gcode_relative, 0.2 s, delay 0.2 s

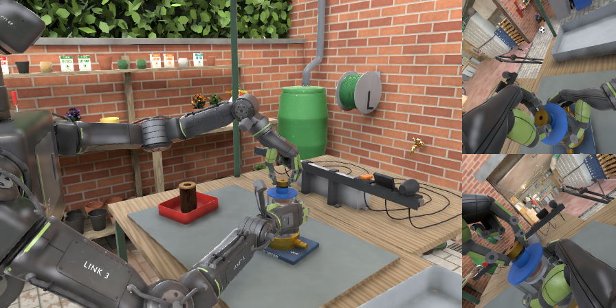R 653 105 135, 21 96 -20, 98 -21 0, 75, tips 16 2 124, 21 91 125, 4 92 125, -12 93 122, -28 91 109. L 654 102 211, 0 1 -100, -87 50 1, 24, tips 20 -27 124, 23 -67 126, 5 -64 125, -11 -43 56, -22 -42 51. Base. Camera 255 -746 540, 28 92 -26, 96 -29 -3

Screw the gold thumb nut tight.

T1 G91 G1 X0.0 Y0.0 Z0.0 A-0.1 B-0.3 C0.0 S60.5
T2 G91 G1 X-0.2 Y0.4 Z0.0 A-0.2 B-0.1 C3.1 S8.8
